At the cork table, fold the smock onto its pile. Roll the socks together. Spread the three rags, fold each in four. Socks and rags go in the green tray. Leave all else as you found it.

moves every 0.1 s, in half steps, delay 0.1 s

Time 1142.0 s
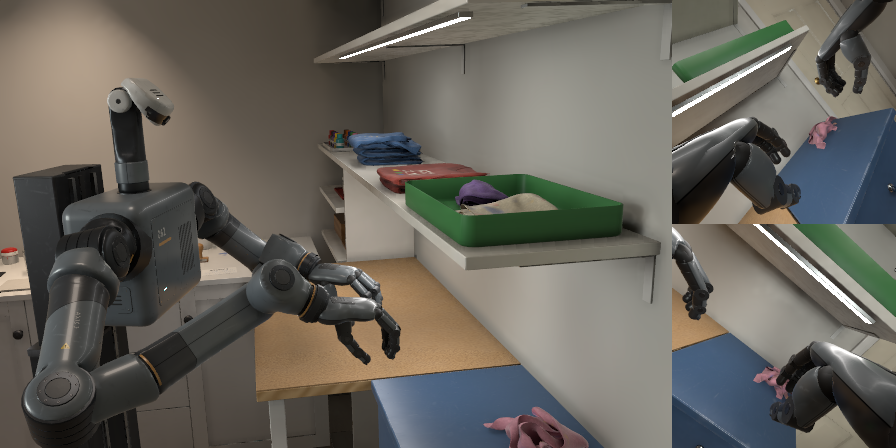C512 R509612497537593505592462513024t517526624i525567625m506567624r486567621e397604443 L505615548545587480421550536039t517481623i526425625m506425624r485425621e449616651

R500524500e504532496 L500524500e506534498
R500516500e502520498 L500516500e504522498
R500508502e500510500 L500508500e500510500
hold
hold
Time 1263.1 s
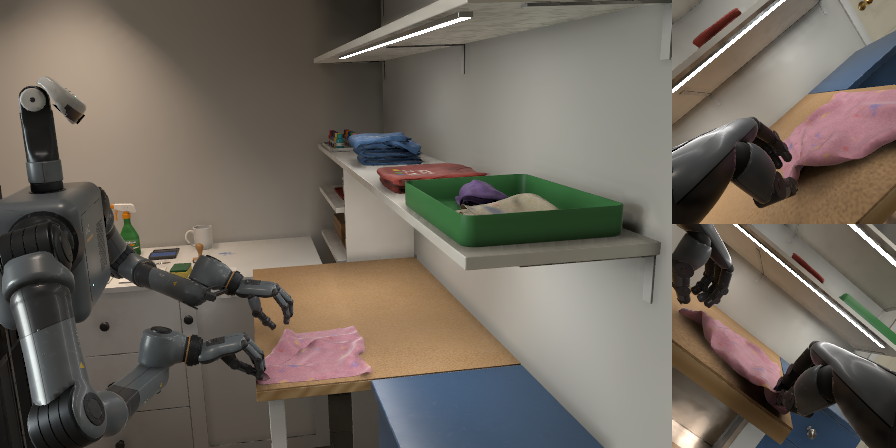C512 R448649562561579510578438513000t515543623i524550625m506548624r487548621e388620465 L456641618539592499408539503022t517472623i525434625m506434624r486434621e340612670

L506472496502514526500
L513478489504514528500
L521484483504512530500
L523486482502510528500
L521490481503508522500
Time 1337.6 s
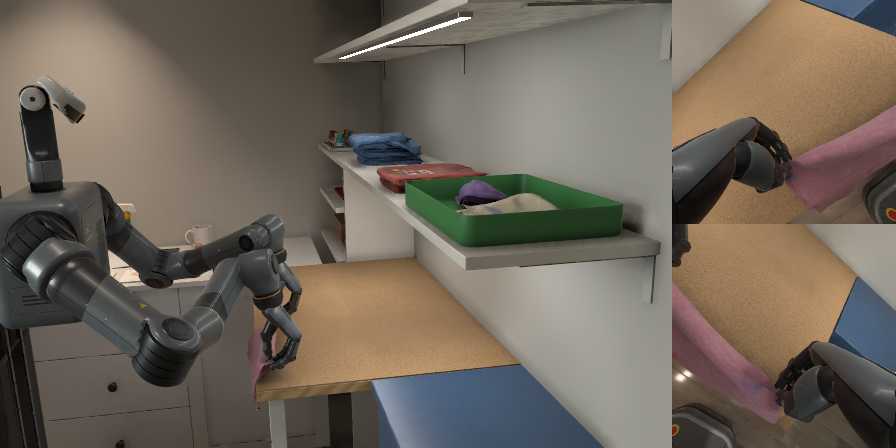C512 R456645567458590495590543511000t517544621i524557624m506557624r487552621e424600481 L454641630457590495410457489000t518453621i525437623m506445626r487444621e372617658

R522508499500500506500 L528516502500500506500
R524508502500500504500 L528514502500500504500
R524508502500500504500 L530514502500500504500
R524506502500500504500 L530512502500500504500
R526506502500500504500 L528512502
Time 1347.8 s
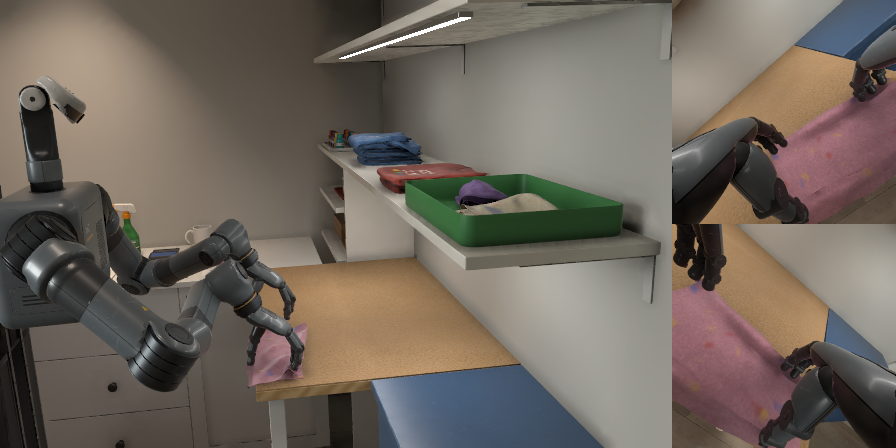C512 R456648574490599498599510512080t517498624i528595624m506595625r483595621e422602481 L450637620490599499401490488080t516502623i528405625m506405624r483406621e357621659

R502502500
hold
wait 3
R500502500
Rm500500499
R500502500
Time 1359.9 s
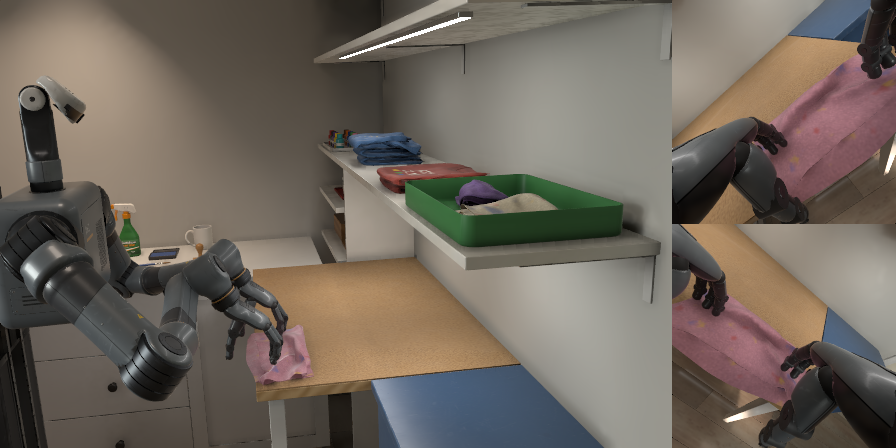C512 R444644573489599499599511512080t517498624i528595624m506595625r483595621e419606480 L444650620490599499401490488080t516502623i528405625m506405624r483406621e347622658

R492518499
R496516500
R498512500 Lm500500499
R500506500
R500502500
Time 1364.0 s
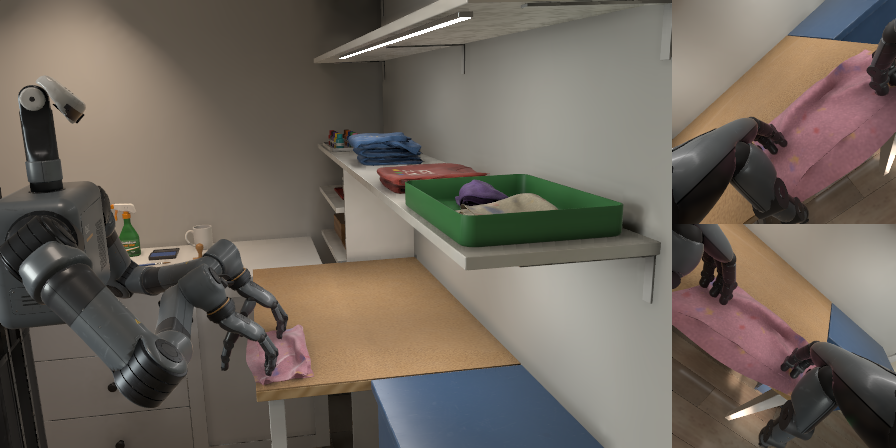C512 R441650573489599499599511512080t517498624i528595624m506595624r483595621e417608479 L444650620490599499401490488080t516502623i528405625m506405624r483406621e347622658

R492502501 L494502502
R488500501 L492502501
R488500501 L492504501m500501500
R490502501 L492502501m500502500
R490502501 L492502501m500504500
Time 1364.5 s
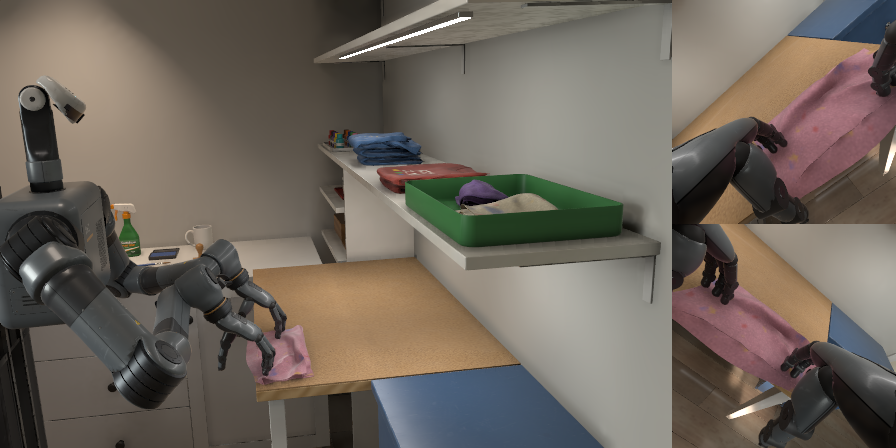C512 R439650573490599499599510512081t517498624i528595624m506596624r483595621e417608479 L443650620490600499401490488081t516502623i528405625m506402624r483406621e345622659

R490500501m500498500 L492502501
R490500499 L492502501m500504501
R490500499 L494502502
R490500501m500498501 L494502502m500503501
R492500501 L492502501
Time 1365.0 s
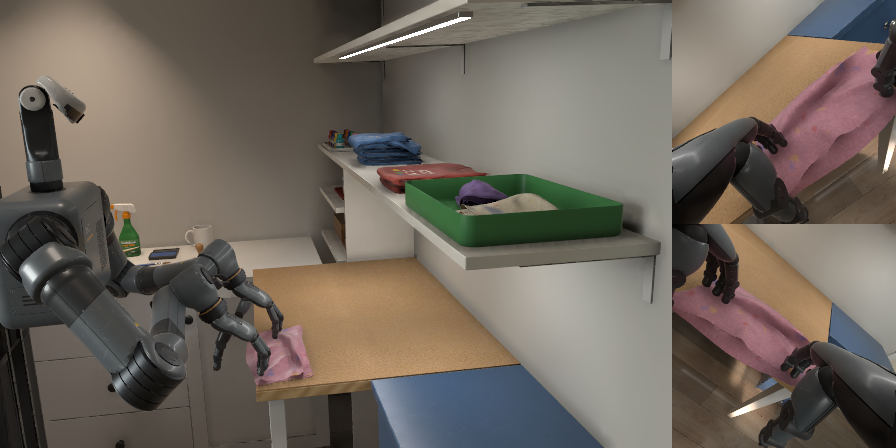C512 R437650573489599499599511512080t517498624i528595624m506595624r483595621e416609480 L441650621490600499401490488080t516502623i528405625m506404624r483406621e344622659

R492502501 L492502501
Lm500503500
hold
hold
Rm500498500
Lt500499500i500501500m500503500
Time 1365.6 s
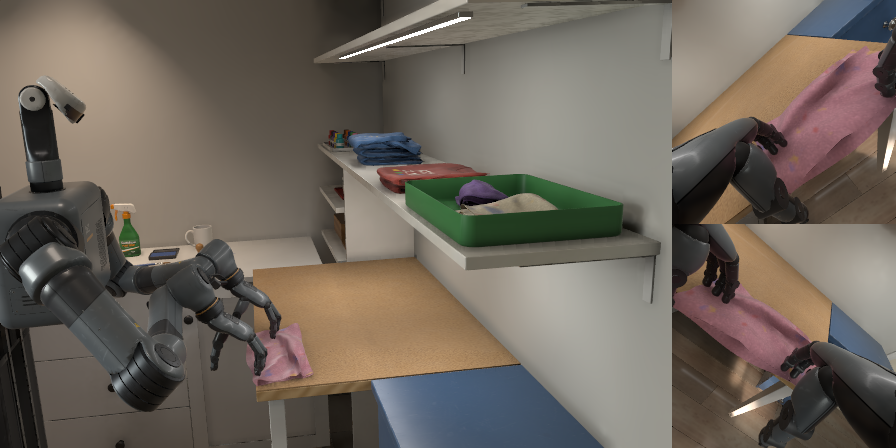C512 R435650573490599499599510512080t517498624i528595624m506595625r483595621e416610480 L440650621490599499401490488080t516502623i528405625m506406625r483406621e342622659

R500498500 L500498500t500493500i499507500m500507500r500505500
R500492500 L500492500t500488500i499512500m500512500r501511500
R500486500 L502480502t500487500i499513500m500512500r501511500
R500480500m500501500 L504470502t500493500i499506500m500506500
R500478500 L508464505500502500500t501492500i500505500r501507500
R500480500 L512458505500506500500t500499500m500502500r500502500
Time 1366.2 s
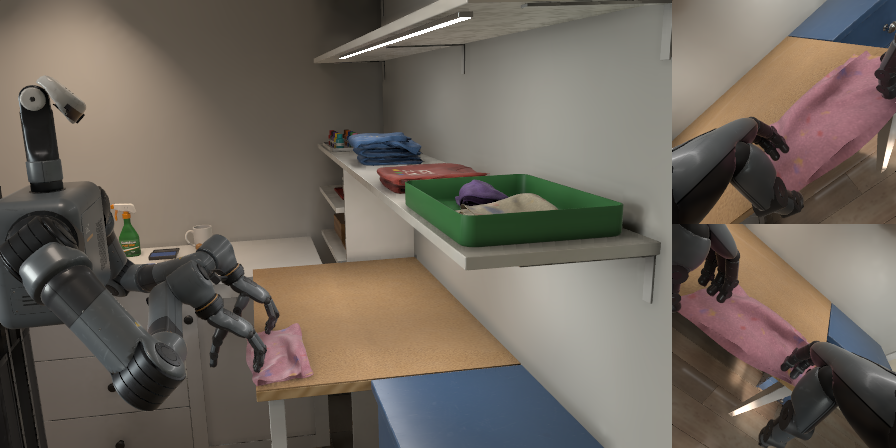C512 R435648573489599499599511512080t517498624i528595624m506594625r483595621e416609480 L440646621490599499401490488054t517489623i527418625m506418625r484417621e344622660

R500484502 L522456503500514498500t500497500i500503500m500503500r500504500
R502488504 L530460504500522498500t500492499i500506499m500504499
R502490504 L534468504500530496500t501480497i499511499m500506499
R502494504 L536472504498532496500t500498500i500502500m500501500
R500496504 L536476504498532496500t500506501i500496501
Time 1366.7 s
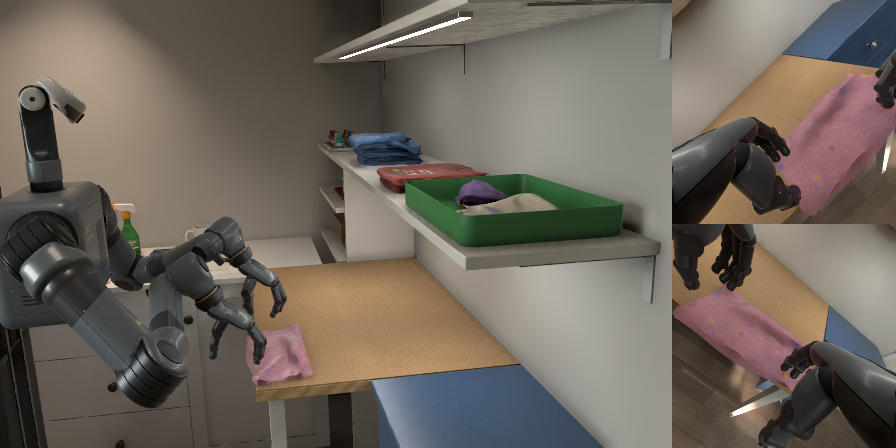C512 R435643574489599499599511512080t517498624i528595624m506595625r483595621e417609481 L446636622491600501400491505037t517478623i526426624m506423624r485422621e352619663

R500496504 L534480502498534496500
R502496506 L532482502498534498500
R501498508 L530482502498534498500
R501498510500498500500 L528484500498534496500
R501498514500496500500 L526486494498534496500
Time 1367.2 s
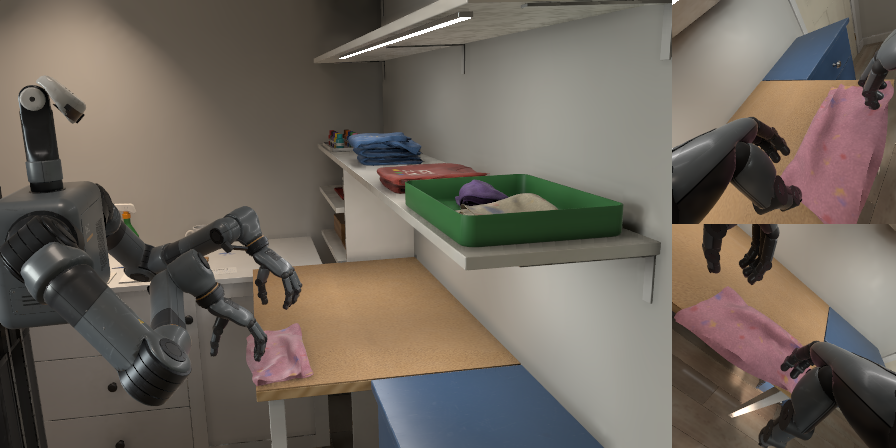C512 R436643575489599499599511512080t517498624i528595624m506595625r483595621e418609483 L456630623494600502407494536045t517484624i526422625m506422624r485422621e360614666

R503500518500496500500 L527486490496532496500
R503500522500494500500 L525486486496532498500
R500500524500492500500 L523488480496534498500
R500500526500492500500e515492521 L524490478498534496500
R502498526500492500500e514492523 L522492477498534498500
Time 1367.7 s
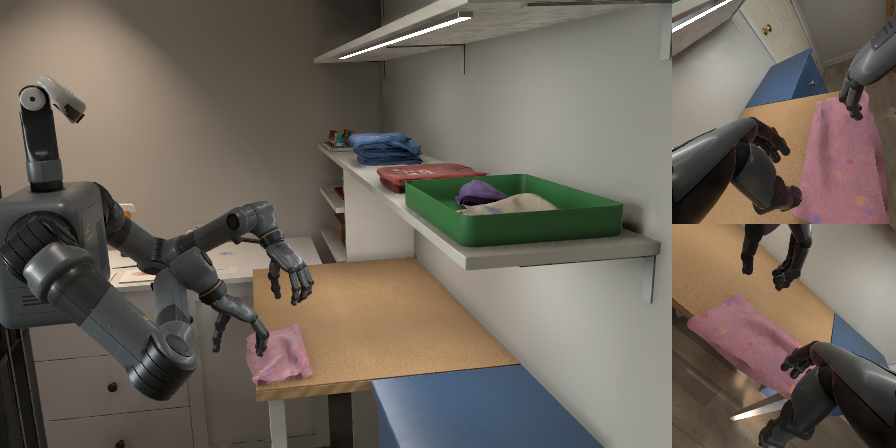C512 R436642580489599498598511517080t517498624i528595624m506595625r483595621e420609488 L463626620498600501424498564045t517484624i526422625m506422624r485422621e369610667

R502498526500492500500 L518494475498534498500
R500500526500492500500 L516498475498532498500
R496502528500492500500 L514500475498532500500
R498504528500492500500 L514500475498534500500
R498506528500490500500 L512502473500534500500
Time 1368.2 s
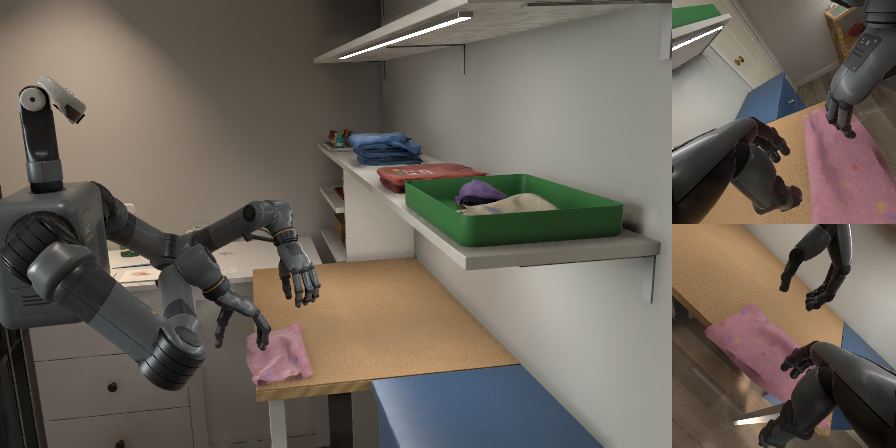C512 R436642588489599497596511524080t517498624i528595624m506595625r483595621e422608494 L468625613500600500448500585045t517484624i526422625m506422624r485422621e379607664

R498512526500490500500 L510504471500534500500
R499516520502492500500 L508506468500534500500
R499518512 L506510468500528500500
R498518504 L500516472500522500500
R498518500 L497518478500516500500
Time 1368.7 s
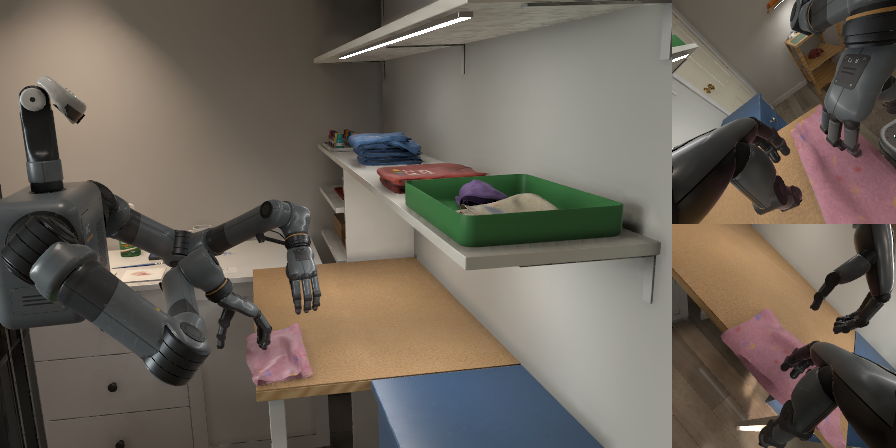C512 R436646594489599496594511531080t517498624i528595624m506595625r483595621e423608498 L470627605500600500477500597045t517484624i526422625m506422624r485422621e389604659

R500514500 L497514486500508500500
R500508500 L499508492500504500500
hold
R500500500
hold
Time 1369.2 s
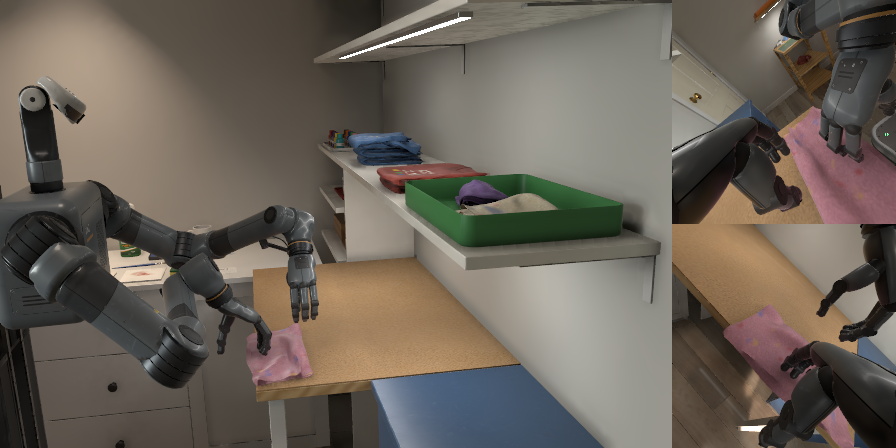C512 R436649594489599497594511531080t517498624i528595624m506595625r483595621e422609497 L470630601499600500485500599045t517484624i526422625m506422624r485422621e390604657

hold
R500500500
hold
R500502500
hold
R500502500
R500502500
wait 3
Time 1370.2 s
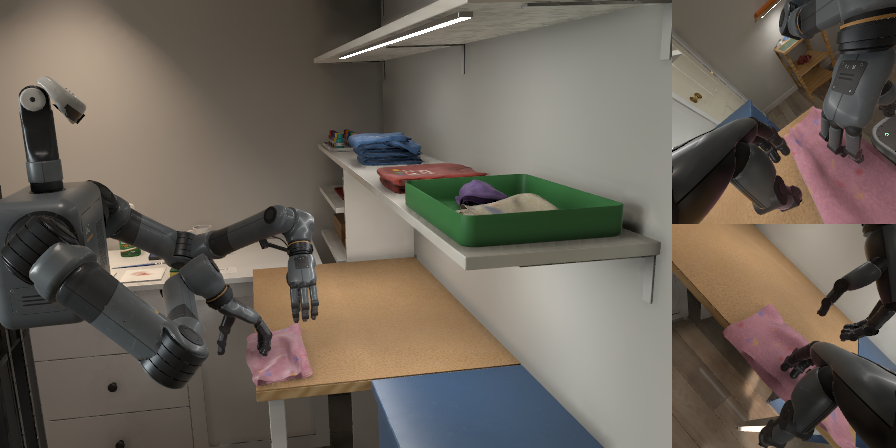C512 R436650594489599497594511531080t517498624i528595624m506595625r483595621e422609497 L470630602499600500485500599045t517484624i526422625m506422624r485422621e390604657

hold
R500502500
hold
R498502500
R498502500
hold
R500502500
hold
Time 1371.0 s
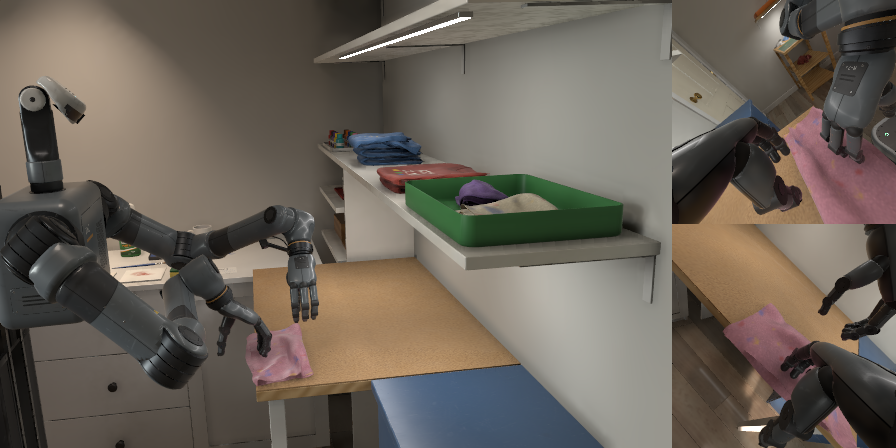C512 R436650594489599497594511531080t517498624i528595624m506595625r483595621e422610497 L470630602499600500485500599045t517484624i526422625m506422624r485422621e390604657

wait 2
R498500498
R494500498
R490502499
R488502499m500500499 L498500500
R488502499
R488502499 L500500500
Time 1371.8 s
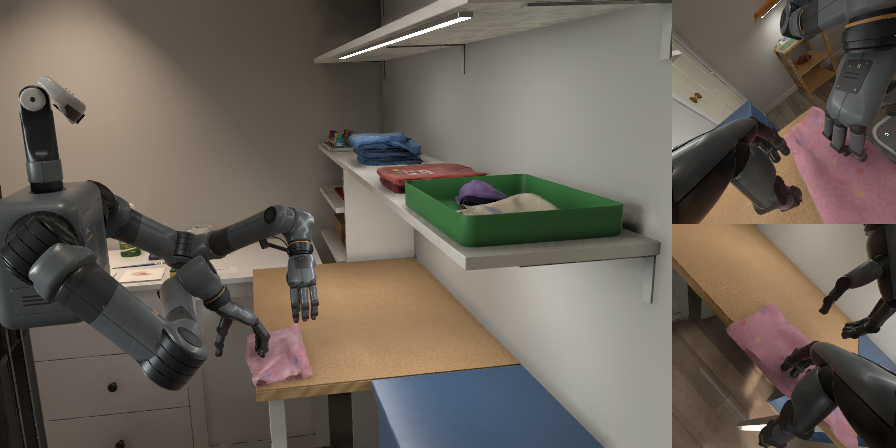C512 R434650594490599497594511531081t517498624i528595624m506596625r483595621e421610497 L470630601499600500485500599045t517484624i526422625m506422624r485422621e390605657

R488500499500498500500
R490500497m500499501
R494502498
R496502500
Rm500498500
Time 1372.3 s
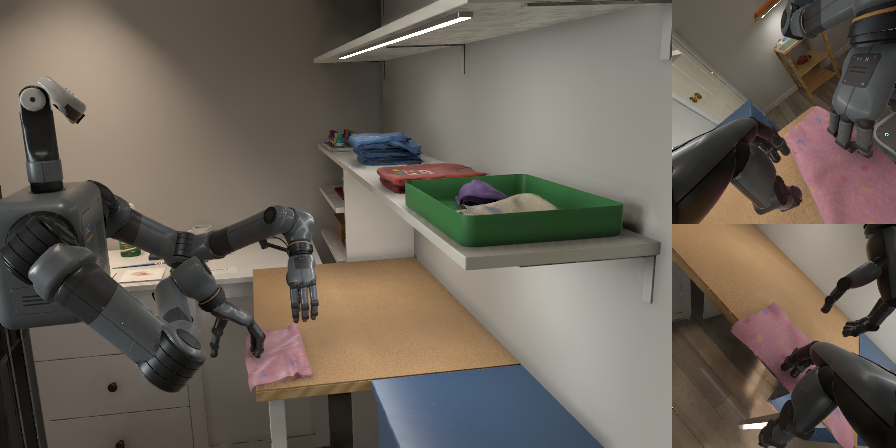C512 R432651594490599497594510532081t517498624i528595624m506596624r483595621e421611497 L470630601499600500485500599045t517484624i526422625m506422624r485422621e390605657

hold
Rm500497500
hold
Rt500498500i500498501m500497501
R498496500t500504499i499493500m500493500r501494500
R498490500t500510499i499494500m500489500r501490500 L498502500
R498482500m500495500r500495500 L498506498
R494476500500500498500t500504500i500496500m500496500r500495500 L496510496
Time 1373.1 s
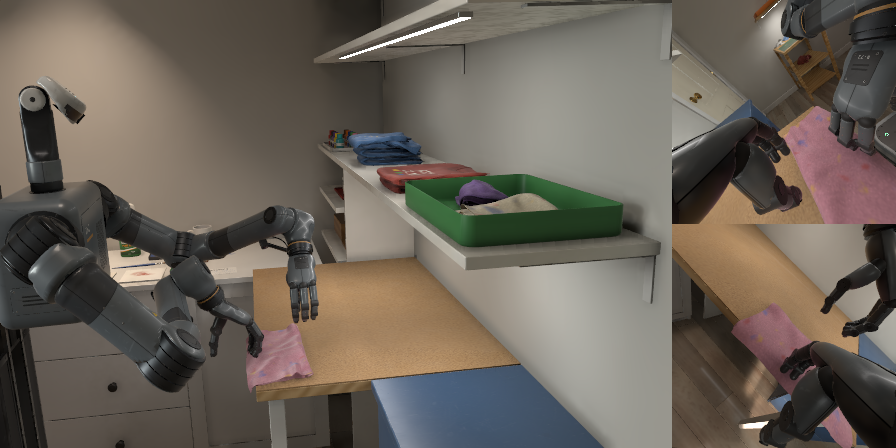C512 R431650594490599496594511532071t517502624i527589625m506589624r484590621e421611497 L470630601499600500485500599045t517484624i526422625m506422624r485422621e390605657

R490478497503500490500t500502500r500495500 L494510494
R486488495507500480500t500508500i500494500m500496500r501493500 L494510494498498498500
R484494493510498475500t500503500i500499500m500499500r500499500 L496510496498496498500
R484498493510498473500t499500500r500502500 L496508498498496500500
R486500493510498473500t500497500i500501500 L498506498498496500500
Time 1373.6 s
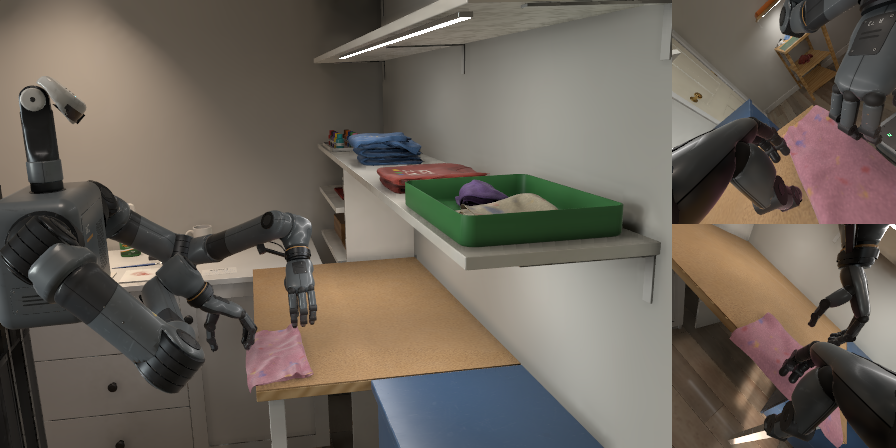C512 R429645593503600501594497533056t517512623i527584625m506585624r484582621e420611496 L469633600500600499483501599045t517484624i526422625m506422624r485422621e388606657

R490502495510498473500e501494490 L498506498
R492502497510496473500t500499500 L498508498500498500500
R494504498510496473500 L496510498
R494506498510498473500 L496510496
R494506498510498473500 L498510496
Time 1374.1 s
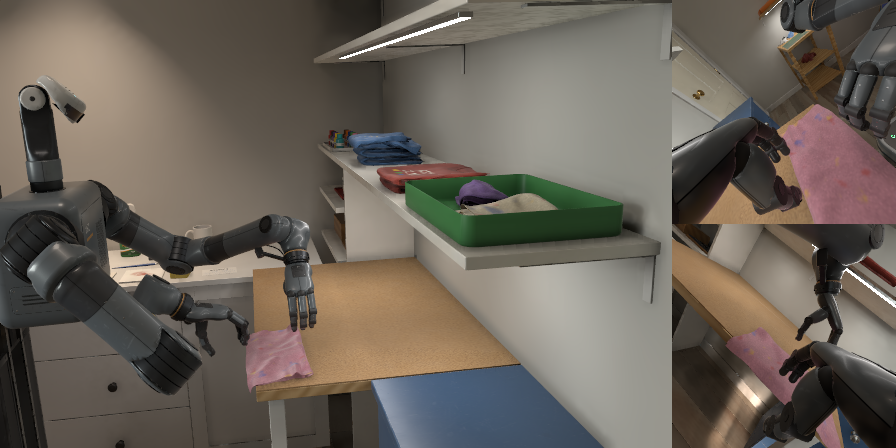C512 R427645592529595511589469534060t517509623i527585625m506585624r484585621e420610493 L468635600500600499481501598045t517484624i526422625m506422624r485422621e387608657

R494508498512498473500 L498510498
R496510498512498473500e500502504 L498510500
R496512500510498473500e501502508 L498508498
R496512500510498473500e497504508 L498508498
R496512498512498473500e495506508 L498510498
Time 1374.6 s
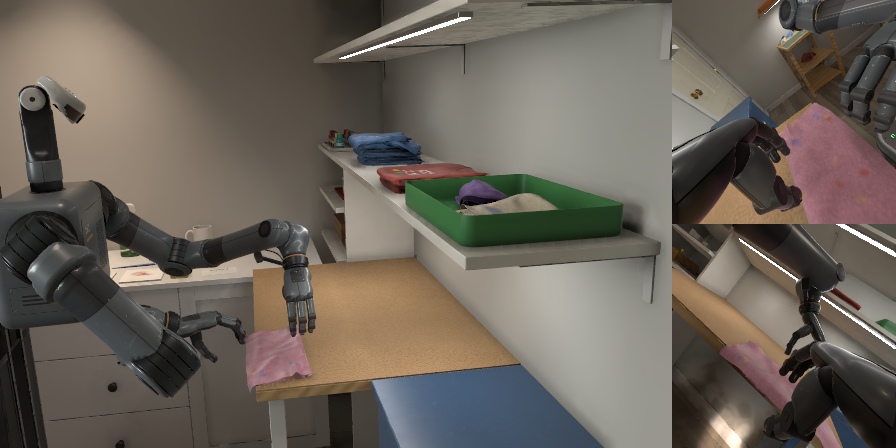C512 R426647592553583521577444531060t517509623i527585625m506585624r484585621e419611493 L468638599500600499481501598045t517484624i526422625m506422624r485422621e386609657

R498512498512498473500 L498510500
R500514500512498473500 L498510500
R504516500512498475500 L500508500
R510518503512498475500 L500506498
R516518503512498473500 L500506498
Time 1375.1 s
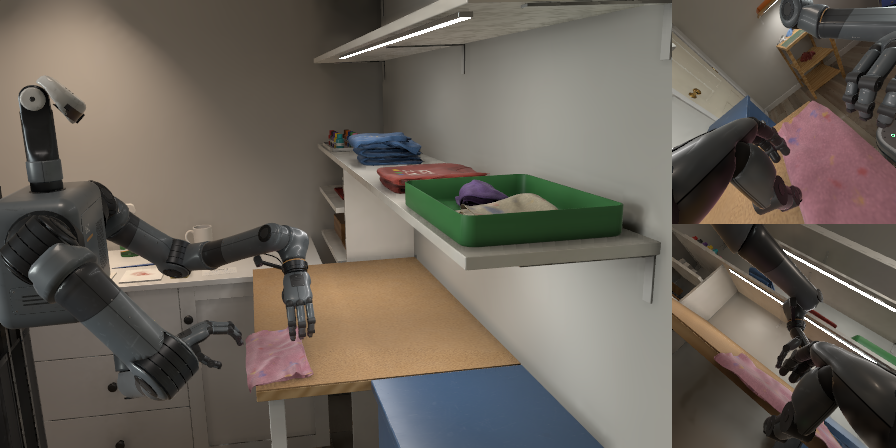C512 R427650592570565529560424525060t517509623i527585625m506585624r484585621e418614496 L467640599500600499481501598045t517484624i526422625m506422624r485422621e385609656

R520520503512500473500 L498510498
R524518504512500475500e485516513 L498512500
R524516504510498477500e483516509 L498514500
R524512502507500478500 L498516500
R518508499507500484500 L498518498
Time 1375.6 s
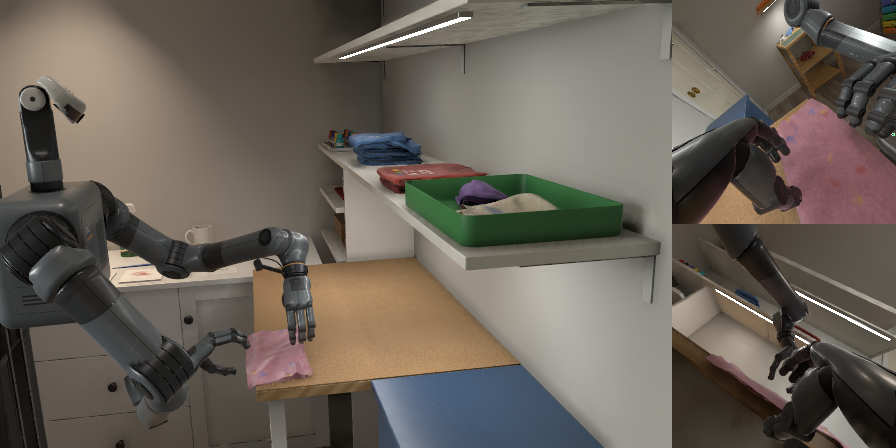C512 R433654593584540536537408516060t517509623i527585625m506585624r484585621e415617500 L467643598500600499481502598045t517484624i526422625m506422624r485422621e385610656

R514504499505500490500 L500518500
R508502499 L500512500
hold
R500500500500500500500
hold
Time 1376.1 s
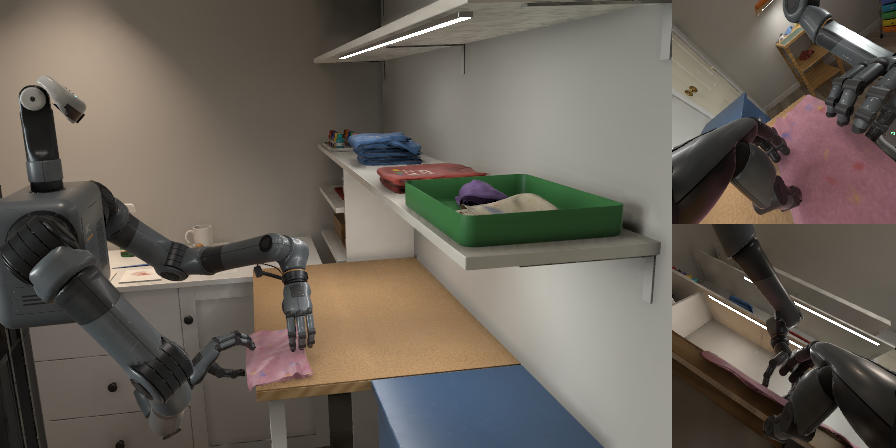C512 R436655593587531537529405513060t517509623i527585625m506585624r484585621e414618501 L467647598500600499481501598045t517484624i526422625m506422624r485422621e384611656

hold
R502498500
R506496500
R510496499
R510496499
R510496501
R510496501
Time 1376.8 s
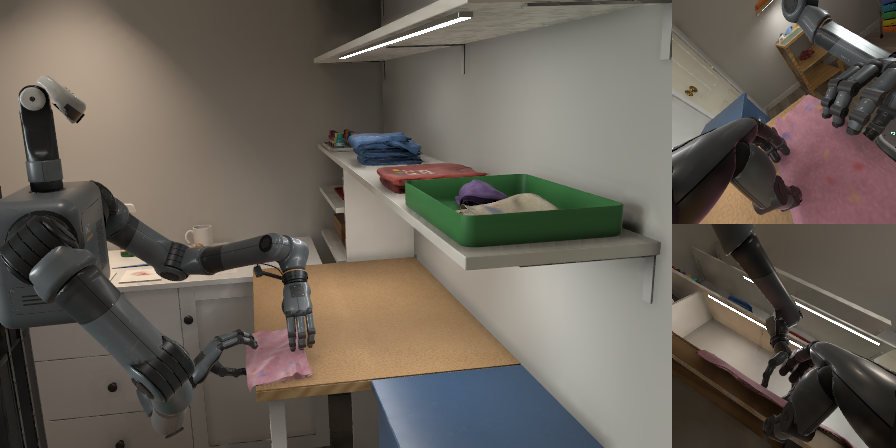C512 R438655593587531537529405513060t517509623i527585625m506585624r484585621e415617501 L467647598500600499481501598045t517484624i526422625m506422624r485422621e384611656

R512496501
R512496501
R510496501
R506496500
hold
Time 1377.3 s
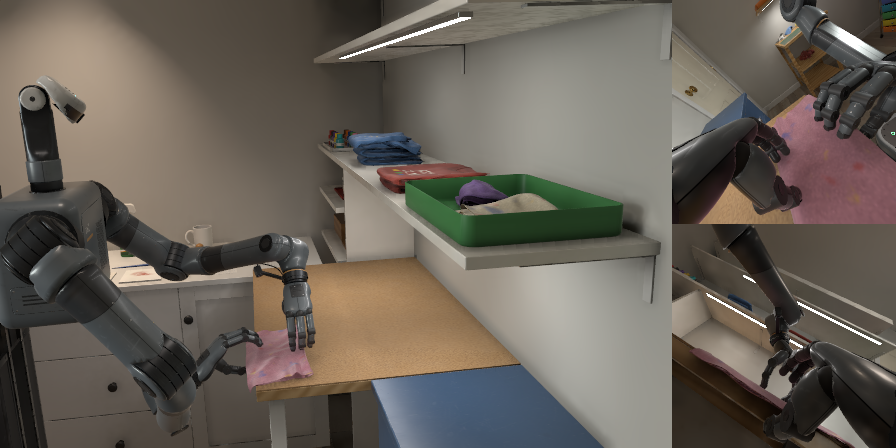C512 R441654593587531537529405513060t517509623i527585625m506585624r484585621e416616501 L467647598500600499481501598045t517484624i526422625m506422624r485422621e384611656

hold
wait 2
R498500498502498498500t500505500i500495500m500496500r500496500
Rt500506500m500495500r500495500
Ri499495500m500495500
R498500500t500504500i500495500m500495500r500495500
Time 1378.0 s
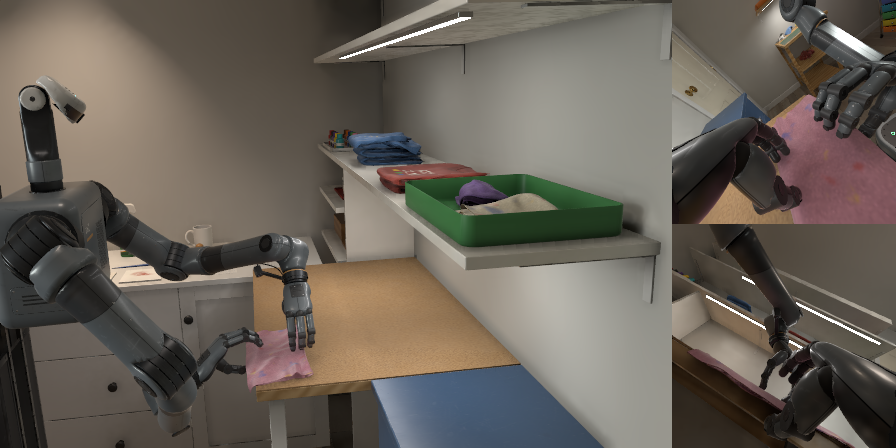C512 R441653593587530538528405512054t517512623i527581625m506582624r484582621e416616500 L467647598500600499481501598045t517484624i526422625m506422624r485422621e384611656

Rt500504500i500495500m500495500r500495500
Ri500495500m500495500r500495500
R498500500t500504500i500495500m500495500r500495500
Rt500504500i500495500m500495500r500495500
R498500498t500504500i500495500m500495500r500495500
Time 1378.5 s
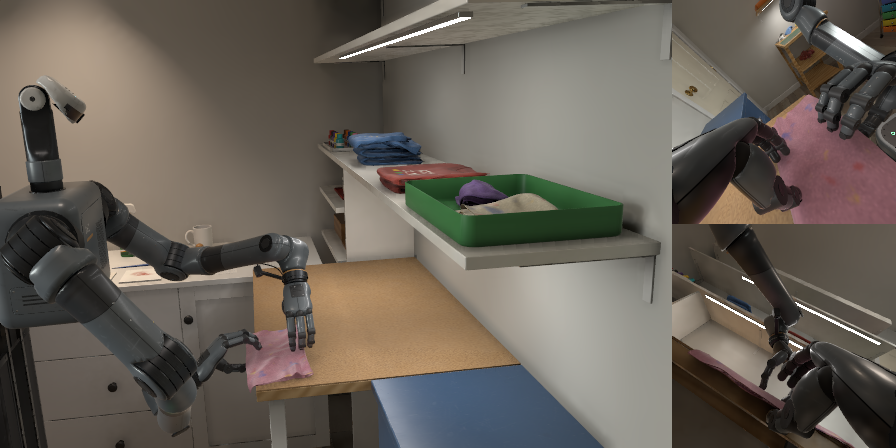C512 R441653593587530538528405512041t517517623i526574625m506575624r485575621e416616500 L467647598500600499481501598045t517484624i526422625m506422624r485422621e384611656

R498500498t500504500i500495500m500495500r500495500
Rt500504500i500495500m500495500r500495500
R498500500t500504500i500495500m500495500r500495500
R496500500t500504500i500495500m500495500r500495500
Rt500504500i500495500m500495500r500495500
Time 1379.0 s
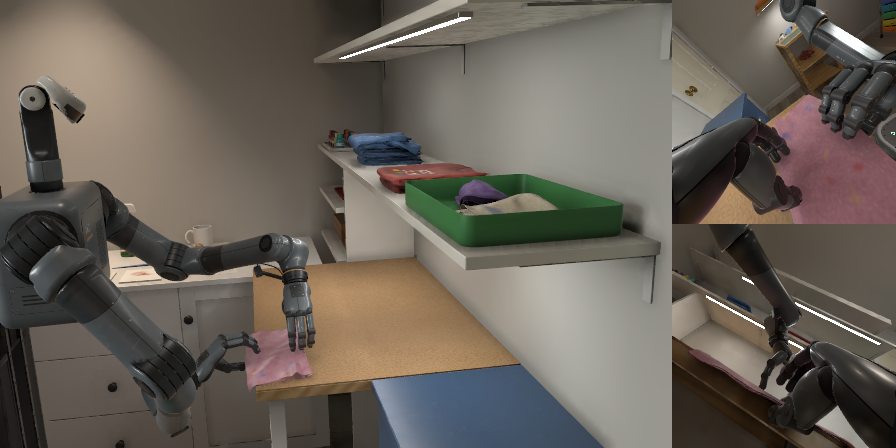C512 R440653593587530538528405512029t517523624i525567625m506568624r486568621e416616500 L467647598500600499481501598045t517484624i526422625m506422624r485422621e384611656

R498502500t500504500i500495500m500495500r500495500
R498502498t500504500i500495500m500495500r500495500
R498502498t500504500i500495500m500495500r500495500
Rt500505500i500495500m500495500r500495500
R498502500t500505500i500495500m500495500r500494500
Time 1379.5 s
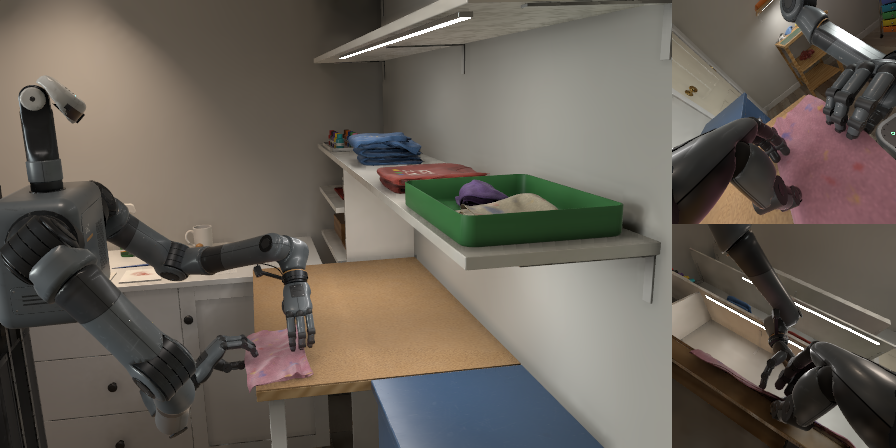C512 R440654593587530538528405512016t517528624i525560625m506560625r486560621e415616500 L467647598500600499481501598045t517484624i526422625m506422624r485422621e384611656

Rt500505500i499495500m500495500r500494500
R498502500t500505500i499494500m500495500r501494500
Rt500505500i499494500m500495500r501494500
Rt500505500i499494499m500495500r500495500
Rt500506500m500495500
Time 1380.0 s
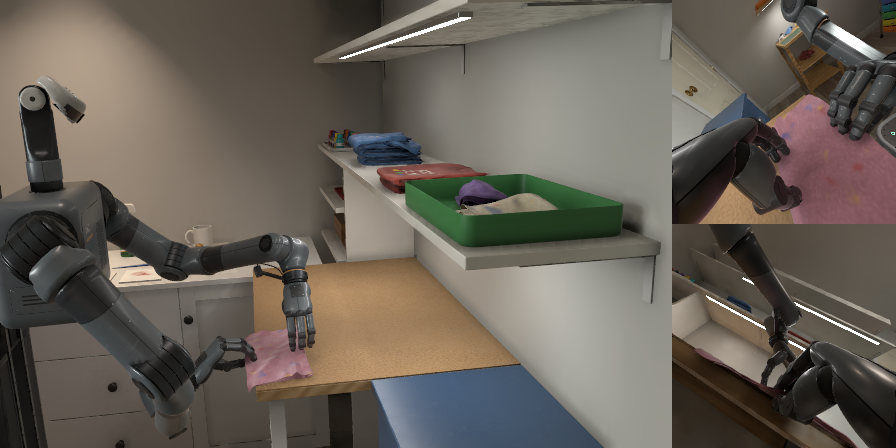C512 R439654593587530539528405512001t517535624i524552625m506553625r487551621e415617500 L467647598500600499481501598045t517484624i526422625m506422624r485422621e384611656

Rt500508498i500495498m500497498
Rt502520493i499488495m500493496
Rt504531486i498481491m500489494
Rt505534484i498479490m500487494
hold
Rt505533484
hold
